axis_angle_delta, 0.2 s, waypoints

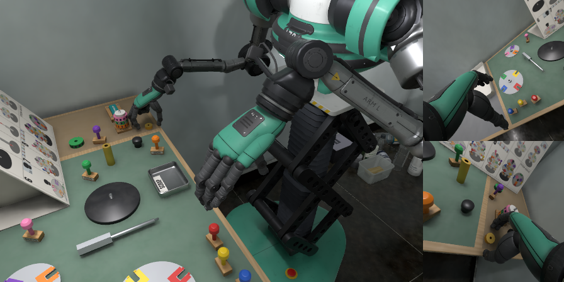R 430 -318 18, 0 0 -100, 95 -30 0, 57, tips 15 11 124, 23 82 125, 7 85 125, -10 41 64, -22 39 58. L 448 288 268, 0 0 -100, -100 0 0, 96, tips 15 12 123, 21 -106 124, 4 -106 125, -12 -107 122, -28 -104 102. Base. Camera 648 613 640, -35 -71 -60, -89 46 -2

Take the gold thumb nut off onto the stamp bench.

right position: 0.1 -0.1 2.8; rotation: 0.00 -0.03 1.00 1.3; gripper: 4.9; thumb: 0.0 0.7 0.0; index: 0.0 -0.2 0.0; middle: -0.1 -0.4 -0.1; ring: 0.0 0.0 0.1; little: 0.0 0.0 0.0
left position: 0.0 0.0 0.0
base: 0.0 0.0 0.0
